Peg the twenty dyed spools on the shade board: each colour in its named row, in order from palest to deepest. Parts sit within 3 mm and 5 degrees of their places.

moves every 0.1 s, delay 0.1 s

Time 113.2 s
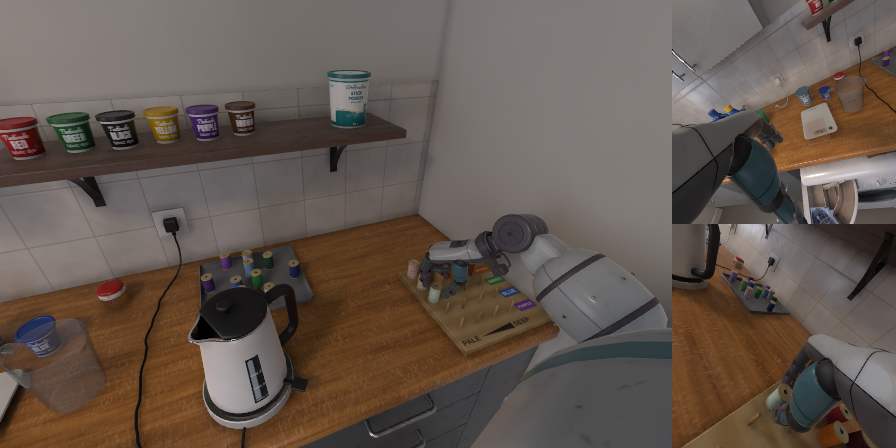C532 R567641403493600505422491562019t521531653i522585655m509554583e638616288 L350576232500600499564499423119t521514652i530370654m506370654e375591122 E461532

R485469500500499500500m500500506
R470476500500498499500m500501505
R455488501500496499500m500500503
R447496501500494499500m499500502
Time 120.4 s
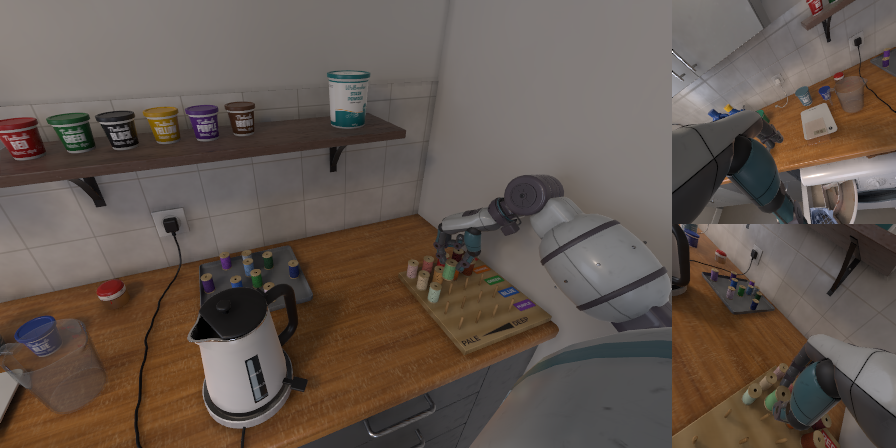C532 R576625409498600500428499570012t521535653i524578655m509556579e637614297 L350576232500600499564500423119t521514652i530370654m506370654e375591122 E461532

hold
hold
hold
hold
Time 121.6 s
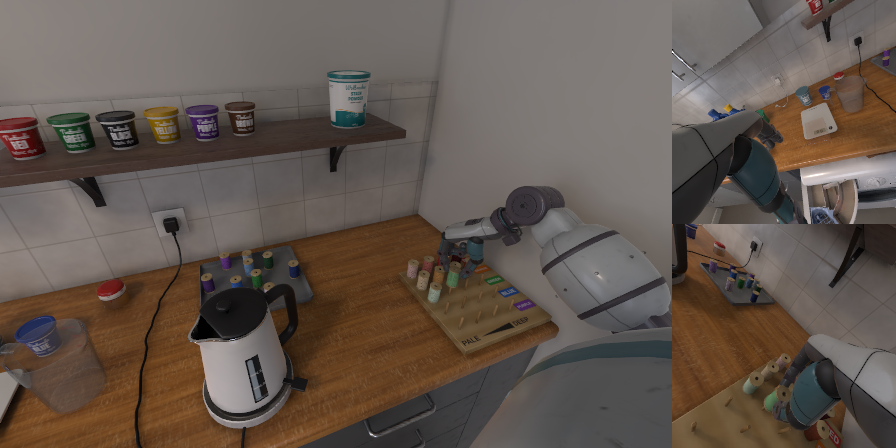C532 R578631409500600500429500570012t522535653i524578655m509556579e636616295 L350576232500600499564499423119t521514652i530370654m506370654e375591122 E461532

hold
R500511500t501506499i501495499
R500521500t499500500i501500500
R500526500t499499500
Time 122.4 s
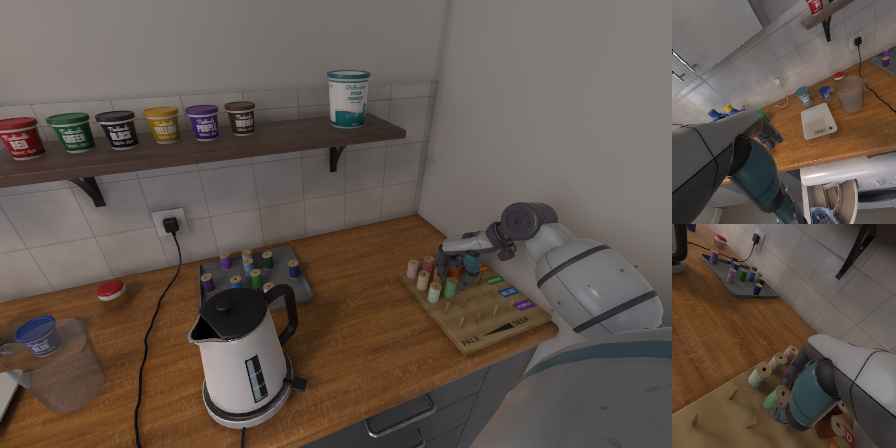C532 R578641409500600500429500570015t522533653i524580655m509556579e635619292 L350576232500600499564499423119t521514652i530370654m506370654e375591122 E461532

Rt500495500
Rt500497500i500503500m500500501
R500499500t500501500i500502500m500499506
R499488500m500500507
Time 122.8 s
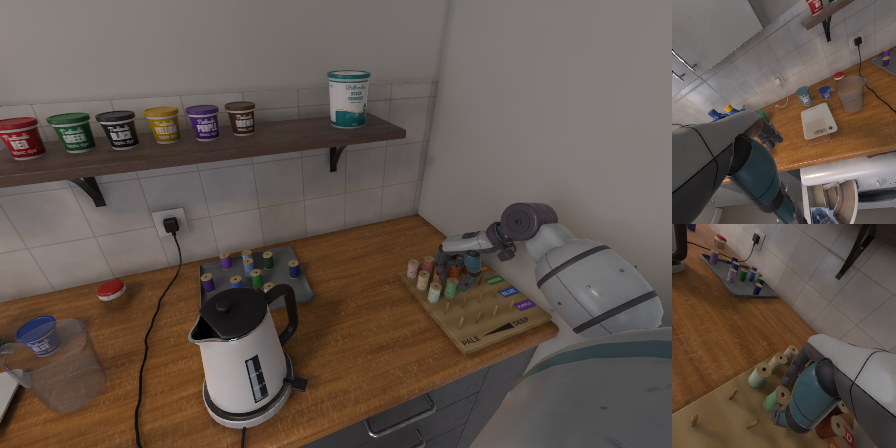C532 R578640409500600500429500570021t522529653i523584655m509556579e635619292 L350576232500600499564499423119t521514652i530370654m506370654e375591122 E461532

R495474500i499501500m500500507
R481471502m499500507
R464479503m500498505
R450491505500499500500m500499505
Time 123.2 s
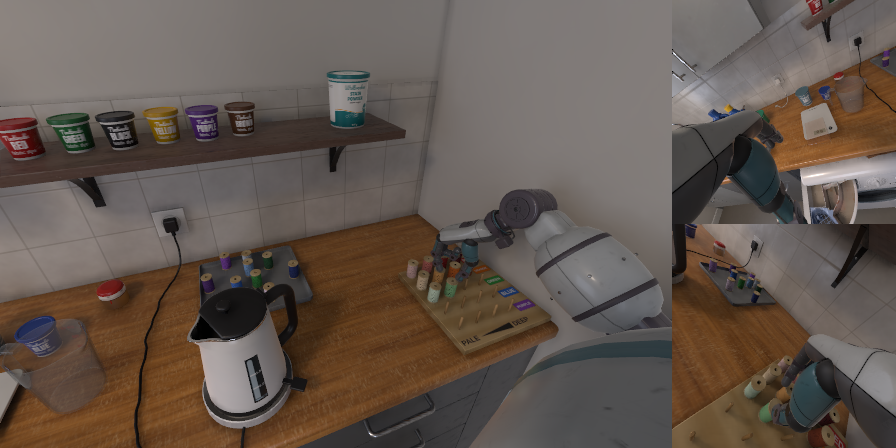C532 R573632410499600500429500570019t522530653i523585655m509555589e635616295 L350576232500600499564499423119t521514652i530370654m506370654e375591122 E461532

R443497506t499500500
R441501506500499501500m500500502
R441501505500499501500
R441502505500498501500
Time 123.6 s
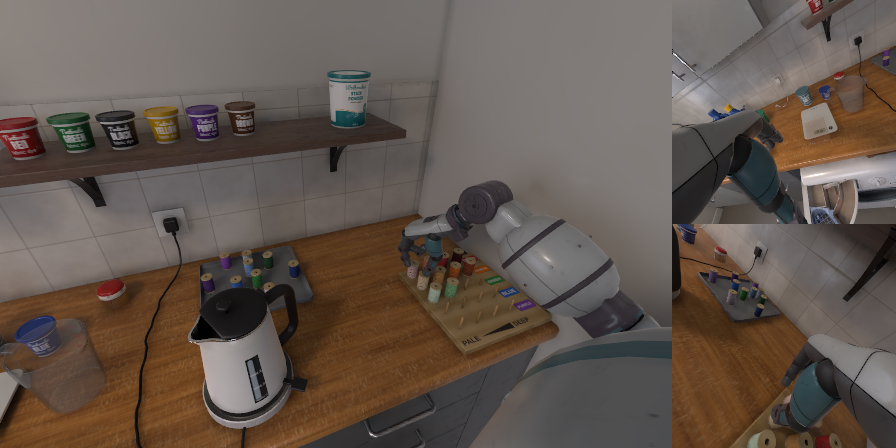C532 R551630412500600499428500569019t521531653i522585655m509554592e632613306 L350576232500600499564499423119t521514652i530370654m506370654e375591122 E461532

R440502505
R440501505500498501500
R440501505e474499533
R441501506501498501500e469504531
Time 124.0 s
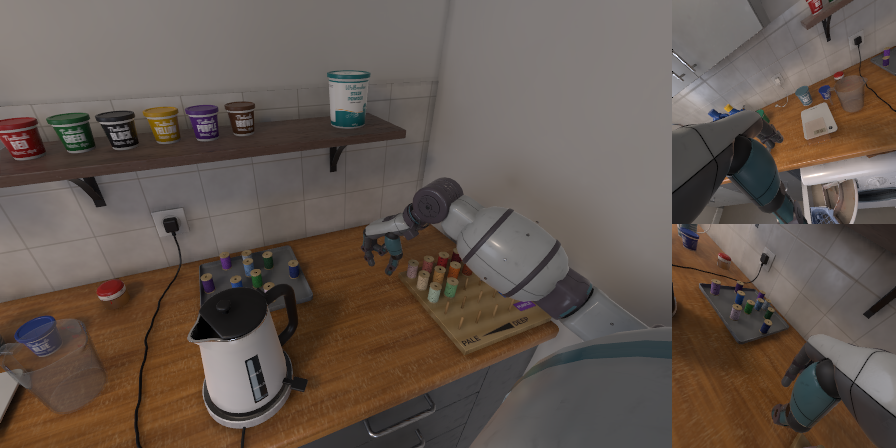C532 R524631414501600499426501568019t521530653i522585655m509554592e623609324 L350576232500600499564499423119t521514652i530370654m506370654e375591122 E461532

R440502506501498501500e463508530
R440501506501498501500e458511528
R440502505500498501500
R440502505
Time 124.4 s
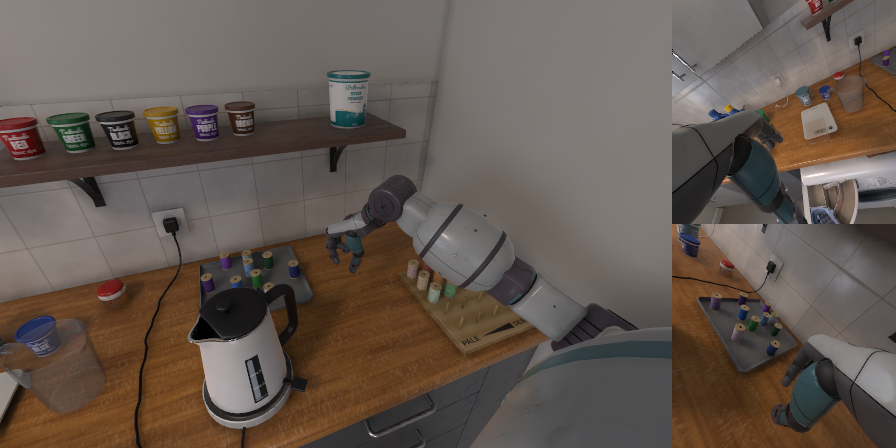C532 R501632416501600499425501566019t521530653i522585655m509554592e607612336 L350576232500600499564499423119t521514652i530370654m506370654e375591122 E461532

R439501506500498501500
R439501506
R440501505501498501500
R441501505
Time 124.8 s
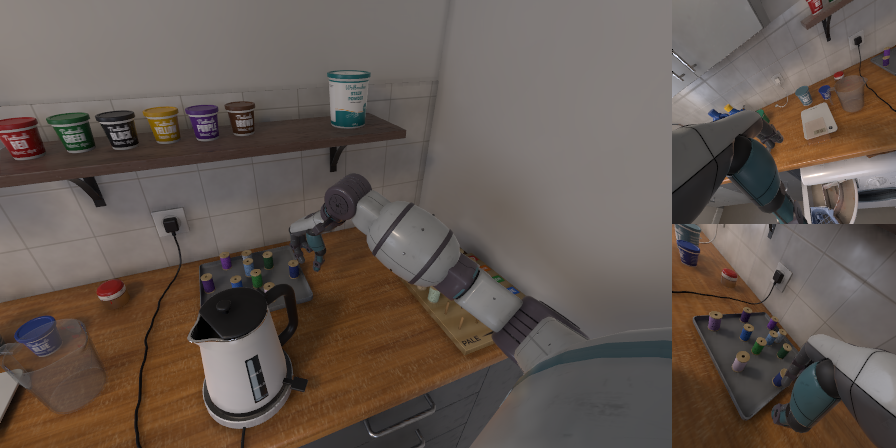C532 R479632418501600498423502564019t521530653i522585655m509554592e591616343 L350576232500600499564499423119t521514652i530370654m506370654e375591122 E461532

R441501505
R442502505501499501500
R443504505
R454509504
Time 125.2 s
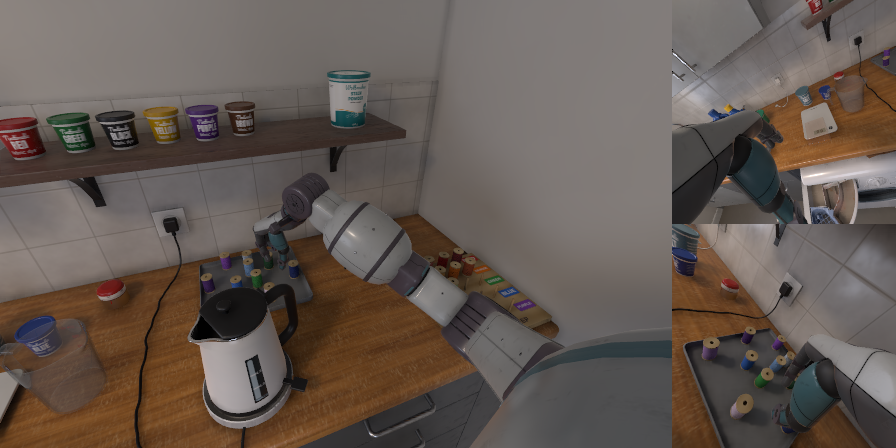C532 R453633421500600499422501563019t521530653i522585655m509554592e564619349 L350576232500600499564499423119t521514652i530370654m506370654e375591122 E461532

R468513503500499500500
R485511501
R495505501
R500501500501500501500
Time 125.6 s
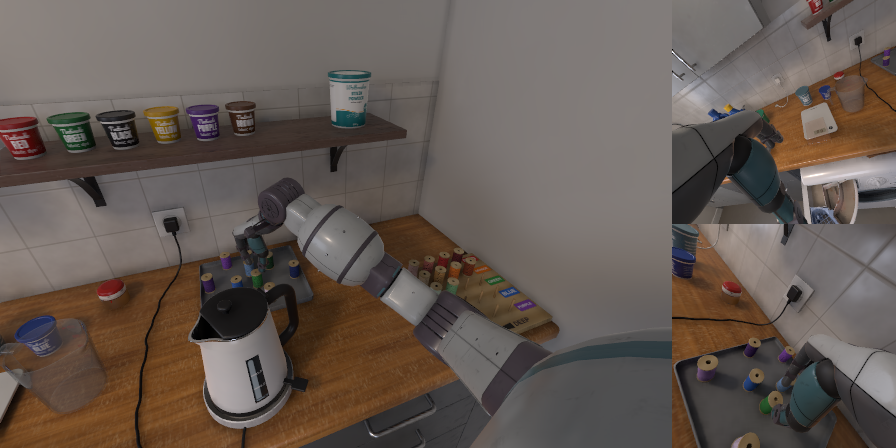C532 R445637422501600499422501562019t521530653i522585655m509554592e556620350 L350576232500600499564499423119t521514652i530370654m506370654e375591122 E461532

hold
hold
R500507500
R500515500
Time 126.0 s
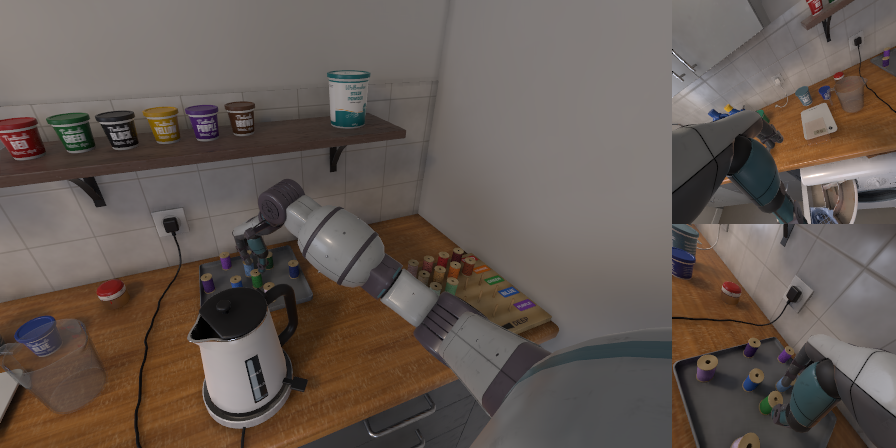C532 R444637422500600499422500562019t521530653i522585655m509554592e556620350 L350576232500600499564499423119t521514652i530370654m506370654e375591122 E461532

R500519500
R500515500
R500509500
hold
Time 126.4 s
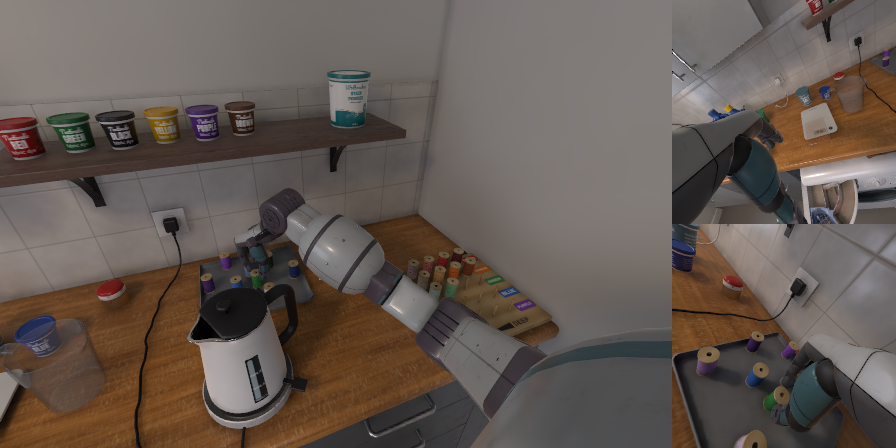C532 R444643422500600499422501562019t521530653i522585655m509554592e556622348 L350576232500600499564499423119t521514652i530370654m506370654e375591122 E461532

hold
hold
R500500499t500504500i500496500
R500500498t500506500i501494500
hold
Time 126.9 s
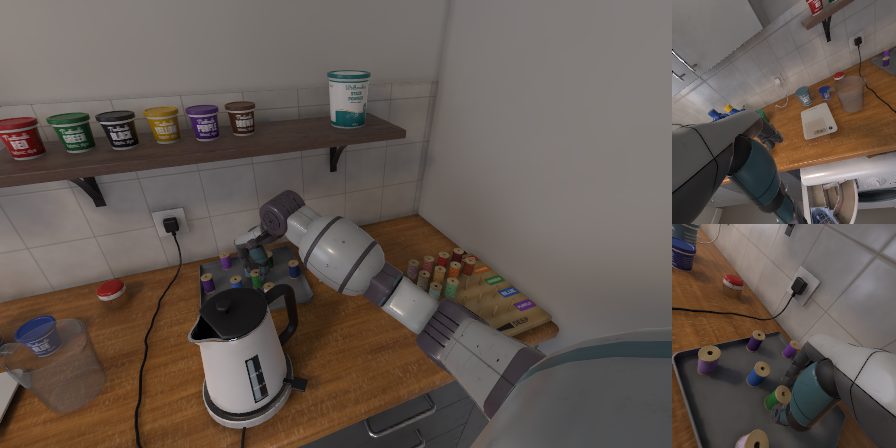C532 R444644421500600499422500562016t521532653i523583655m509554592e557622348 L350576232500600499564499423119t521514652i530370654m506370654e375591122 E461532

R500500500500501500500t500502500
R500500500t501504499i501496499
R500497500t501508498i501492498m500500497
R501482500t501511497i501489497m500499496
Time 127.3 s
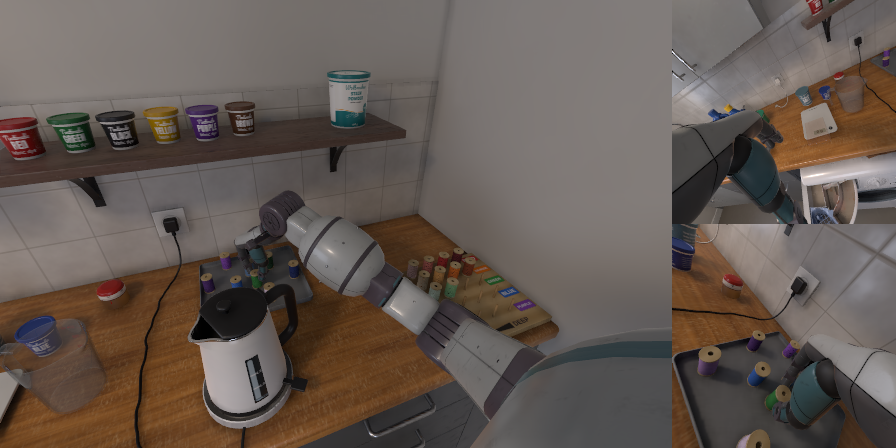C532 R444644421500600499422500563012t521535654i524581655m509554592e557623348 L350576232500600499564499423119t521514652i530370654m506370654e375591122 E461532

R504466500
R515460499500501500500t501510497i501489497m500500496
R530468498500503500500m500500496
R545479498500506500500m500500496
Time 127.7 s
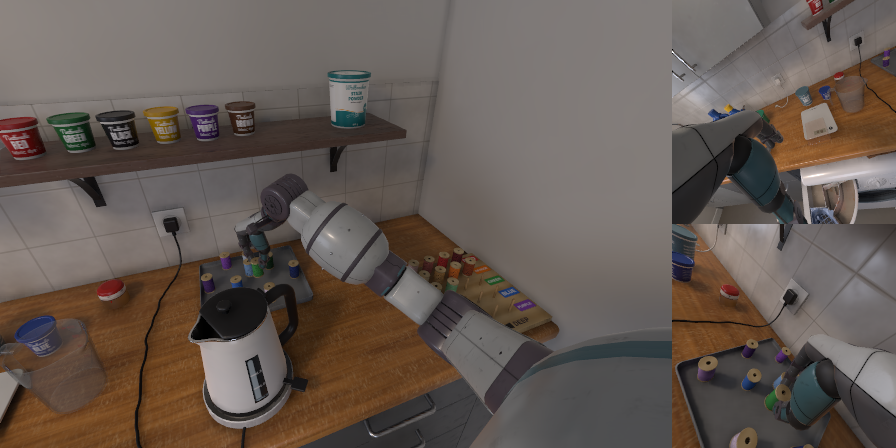C532 R448632421500600500423500564010t521536653i523580655m509554587e558619350 L350577232500600499564499423119t521514652i530370654m506370654e375591122 E461532

R553489498499509500500t502510498m500500496
R557497497499511500500
R558498497499511500500m500500496
R557498497499512499500
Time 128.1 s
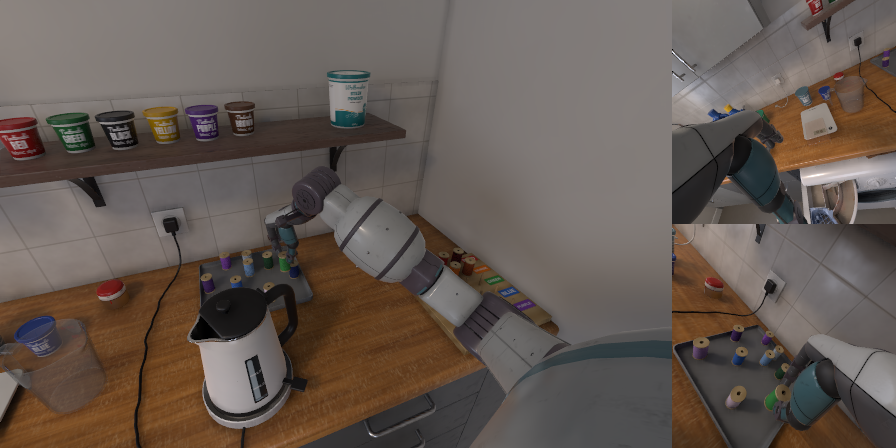C532 R472627420499600500433500574010t521536653i523579655m509554582e580618346 L350576232500600499564499423119t521514652i530370654m506370654e375591122 E461532

R557498497499513499500
R557499497500514499500m500501498
R558499497500515499500
R557499497499515499500e540495479
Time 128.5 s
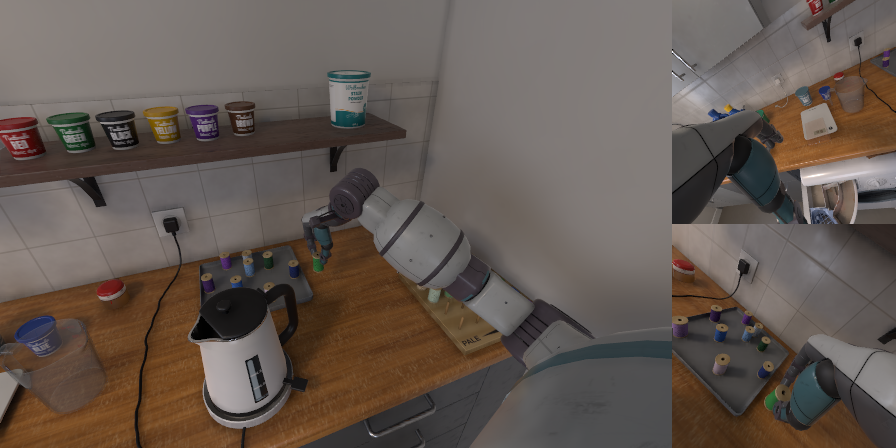C532 R495626418499600500448500586011t521536653i523579655m509555579e599615339 L350576232500600499564500423119t521514652i530370654m506370654e375591122 E461532

R557499497499516499500e537496478
R557499497499516499500
R557498498500516499500
R557498497500516499500
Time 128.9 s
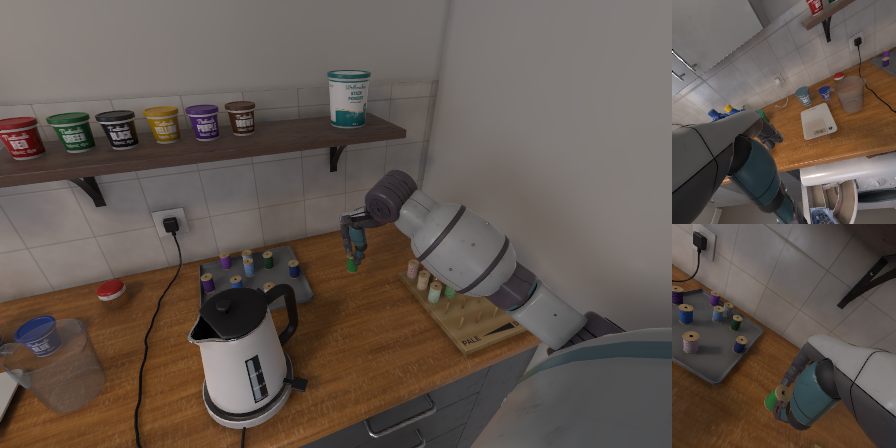C532 R515625417499600500466500594011t521536653i523579655m509555579e610614331 L350576232500600499564500423119t521514652i530370654m506370654e375591122 E461532

R558499497499516499500
R558499497499516499500
R558499498500516499500
R557499498500516499500
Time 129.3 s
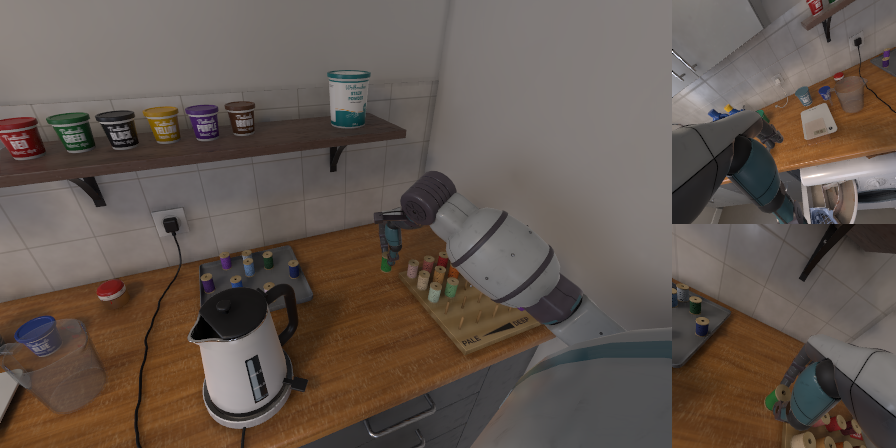C532 R538625416499600500487500599011t521536653i523579655m509555579e621614321 L350576232500600499564500423119t521514652i530370654m506370654e375591122 E461532

R558499498499515499500
R558499497499514499500
R558499497500513499500
R558499497500512499500
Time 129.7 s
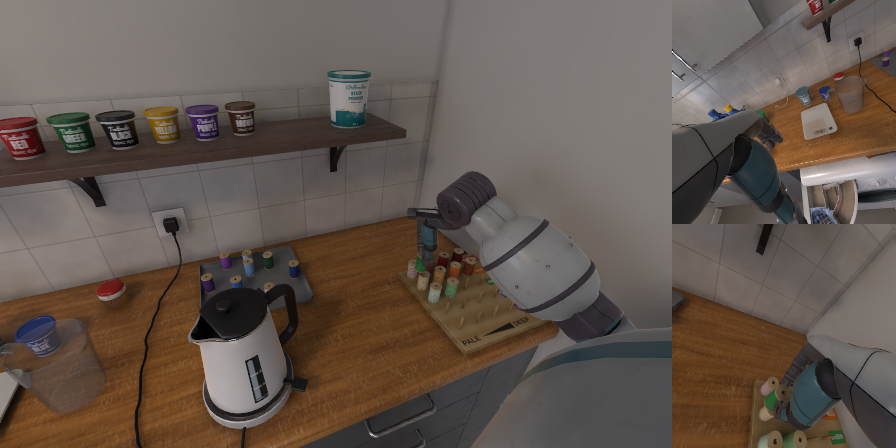C532 R561624415498600500507500600011t521536653i523579655m509555579e627617309 L350576232500600499564500423119t521514652i530370654m506370654e375591122 E461532

R557499498499511498500
R555502498499510498500
R550506498500509499500
R536513498
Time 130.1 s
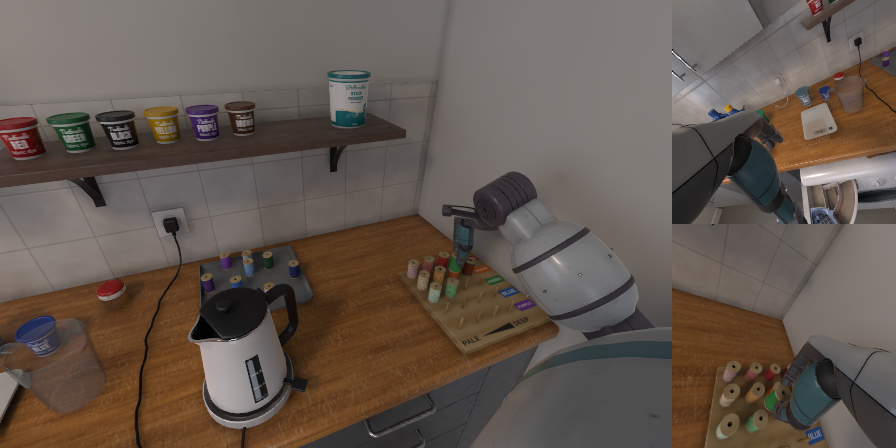C532 R586624414499600500523501597011t521536653i523579655m509555579e630621298 L350576232500600499564499423119t521514652i530370654m506370654e375591122 E461532

R520516499500503499500
R507513500
R502506500
hold
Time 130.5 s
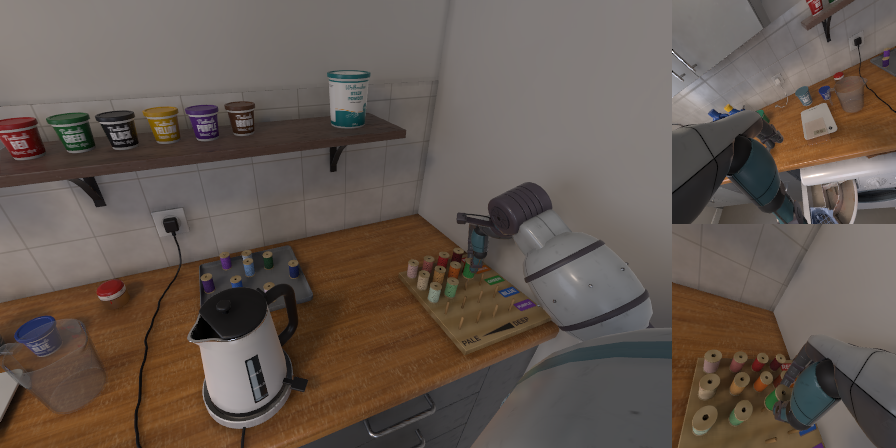C532 R591628413499600500525500597011t521536653i523579655m509555579e630623294 L350576232500600499564499423119t521514652i530370654m506370654e375591122 E461532

hold
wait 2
R500501500
R500502500
R500503500
